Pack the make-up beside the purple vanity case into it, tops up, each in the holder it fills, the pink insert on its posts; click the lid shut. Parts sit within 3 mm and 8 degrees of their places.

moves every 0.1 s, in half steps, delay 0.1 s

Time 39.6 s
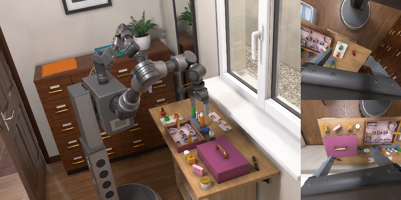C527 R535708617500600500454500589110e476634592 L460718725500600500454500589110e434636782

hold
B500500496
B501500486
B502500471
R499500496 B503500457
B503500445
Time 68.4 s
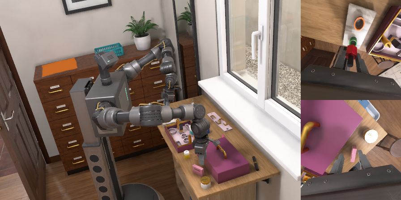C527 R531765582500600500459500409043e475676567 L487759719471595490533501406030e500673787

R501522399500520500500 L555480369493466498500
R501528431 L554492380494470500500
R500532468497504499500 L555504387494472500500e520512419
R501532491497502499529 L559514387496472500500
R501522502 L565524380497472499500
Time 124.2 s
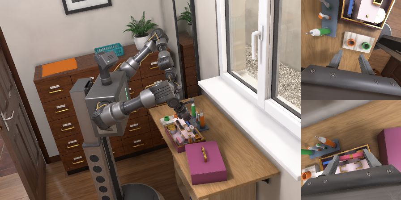C527 R526755666552585512521501402074e489665605 L502753729500600500404500473050e491653782

R474534506
R493534503
R500524500
hold
hold
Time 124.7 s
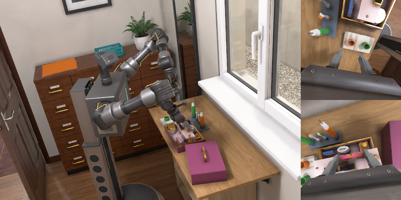C527 R519760667552584515527500404074e490667607 L502753729500600500404500473050e491653782

hold
hold
R500502500
R498504501500498500500
R496508501
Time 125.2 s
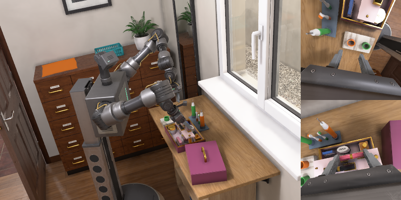C527 R519760667552584515527500404074e490667607 L502753729500600500404500473050e491653782

R496510500
R497510499
R500510500
R500508500
R500508500
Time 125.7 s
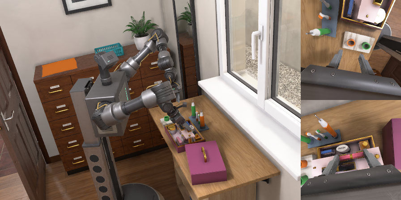C527 R518762667552584515528500404074e491669607 L502753729500600500404500473050e491653782

R500508500
hold
hold
hold
R500502500500500500518
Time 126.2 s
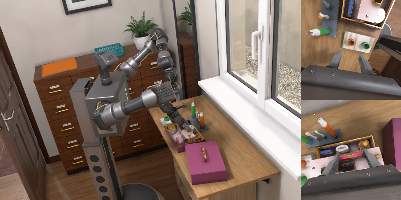C527 R518763667553584515528500404074e491670607 L502753729500600500404500473050e491653782

R500500500
hold
R500498500
R499484498
R502468489499502503500
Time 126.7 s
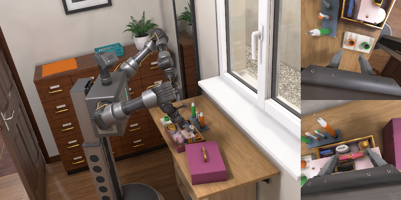C527 R518763667553584515528500404092e491670607 L502753729500600500404500473050e491653782

R510462460498516507500
R521468426498536511460
R525478398498560518460e478466470
R527486387499576524460e480472476
R524490390502584527460e485484478
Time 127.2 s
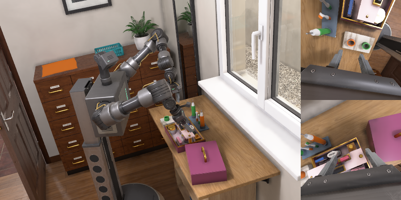C527 R522756653547588501501500400080e487663601 L502753729500600500404500473050e491653782

R520494398505588528463
R517494405510590526500
R517496410514588525500e491502471
R517496410517588521500e487498466
R519496411518588519500e487504460
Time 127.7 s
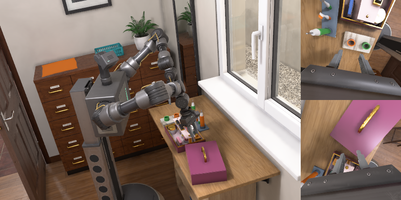C527 R526755629519597484435500424036e484662594 L502753729500600500404500473050e491653782

R520496408521588515500e487520445
R524498407524584512500e486530437
R527500404523574508500e482530436
R527504408519564505500
R518512435511540502500
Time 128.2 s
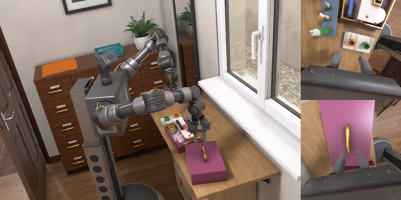C527 R532754607500600496401500483036e480667582 L502753729500600500404500473050e491653782

R510516466
R504514488
R501506497500500500500
hold
hold
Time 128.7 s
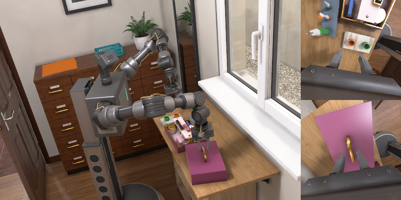C527 R533757600499600500400499496036e479671577 L502753729500600500404500473050e491653782

R500500500
R501510502499500498500
R501528504
R499542503
R500542500
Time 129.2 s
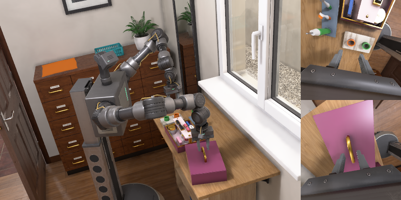C527 R533760601500600500400500496036e479672576 L502753729500600500404500473050e491653782

R499530498502502499483
R500516500
hold
hold
hold
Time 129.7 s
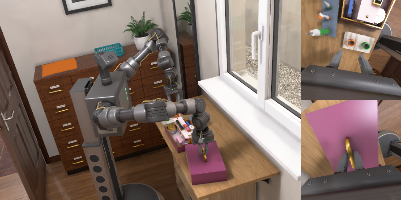C527 R533765600500600500400500496019e480676575 L502753729500600500404500473050e491653782

R500500500
R500500500500500500481
hold
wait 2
R500488500
R498470501
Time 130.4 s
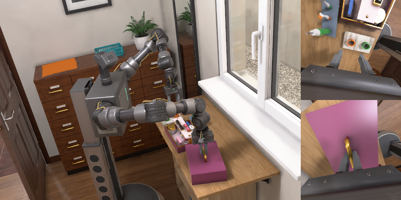C527 R533765601500600500400500496013e480676575 L502753729500600500404500473050e491653782

R498434507
R496398517
R490372534499498498500e476412533
R480370553497494499500e472402545
R472384577497490499500e476408554
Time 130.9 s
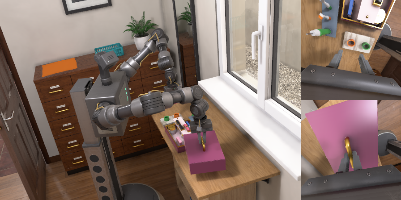C527 R532746604500600500400501496013e477666578 L502753729500600500404500473050e491653782

R468406600500488500500e479418562
R461432616500488500500e488436563
R457456628500486500500e497456563
R456474635500484500500e507474564
R455488638501484502500e514484570
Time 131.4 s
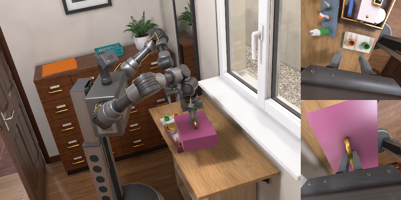C527 R524728630501600499401501486013e474649592 L502753729500600500404500473050e491653782

R457496637501484502500e518490574
R457504637500486500500e518496579
R457512632502488499500e519502583
R458522625502490499500e521510582
R467538598e526520567
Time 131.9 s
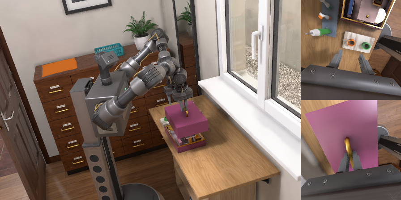C527 R514729662501600500403501475013e478646610 L502753729500600500404500473050e491653782

R481560561e530534544
R491578527e533546519
R497590508e535554508
R500582500e531550503
R499560498
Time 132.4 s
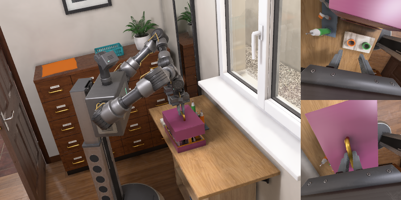C527 R511746673501600500404501473013e485655619 L502753729500600500404500473050e491653782

R497532499
hold
hold
hold
R500498500
R502500499
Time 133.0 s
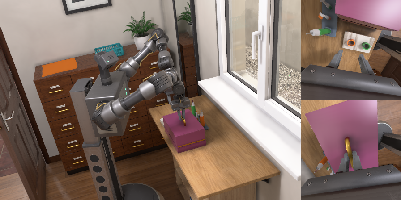C527 R511752673501600500404501473013e488660619 L502753729500600500404500473050e491653782

R502502499499500503500
R502504499
R500506500
R499510498
R499510498
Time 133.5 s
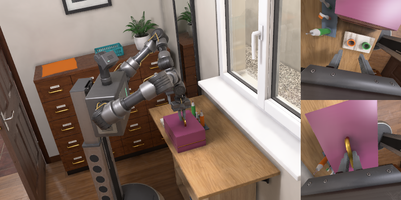C527 R511754673500600500404500473013e489661620 L502753729500600500404500473050e491653782

R499510498
R499510498
R499514498
R499518498
hold
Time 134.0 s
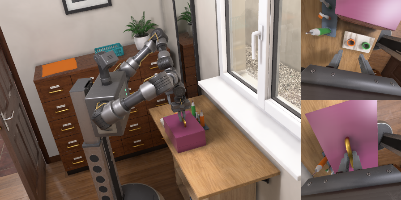C527 R511755673500600500404500473013e489662620 L502753729500600500404500473050e491653782

hold
R501510497
R501504497
R501500497
R501496497
hold
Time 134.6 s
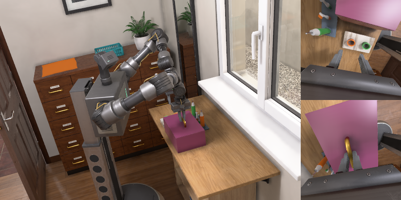C527 R511755673500600500404500473013e489663620 L502753729500600500404500473050e491653782

R501494497
hold
hold
R500498500
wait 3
R499500498500500500511
hold
hold
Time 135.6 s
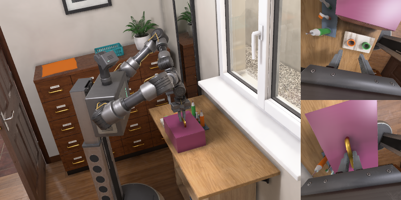C527 R511755673500600500404499473020e489663620 L502753729500600500404500473050e491653782

hold
R500494500500500500540
R500478500500500500540
R498456494500500500533
R489434483
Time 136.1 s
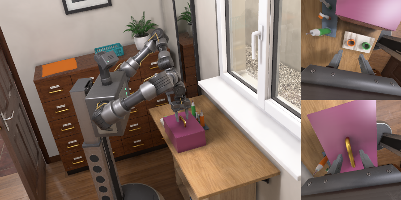C527 R511753673500600500404500473059e489662620 L502753729500600500404500473050e491653782

R477420468
R464416452
R459426445
R466446451500500500500e461460449
R477468468
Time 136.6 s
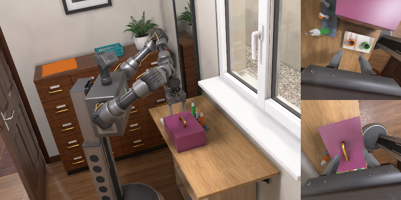C527 R505735664500600500404500473070e481651610 L502753729500600500404500473050e491653782

R490486485
hold
hold
R500500500
hold
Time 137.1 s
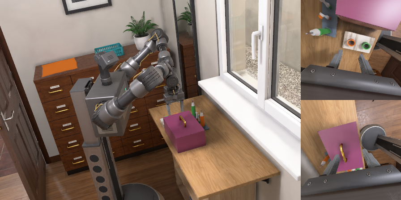C527 R503732661500600500404500473070e477647605 L502753729500600500404500473050e491653782

hold
hold
hold
hold
hold
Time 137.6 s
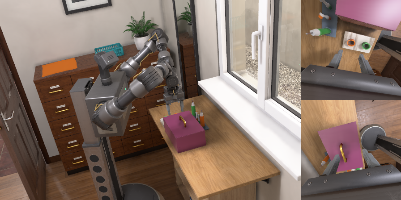C527 R503732661500600500404500473070e477647606 L502753729500600500404500473050e491653782

hold
hold
hold
hold
hold
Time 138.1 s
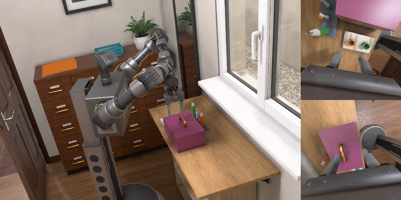C527 R503732661500600500404500473070e477647606 L502753729500600500404500473050e491653782

done
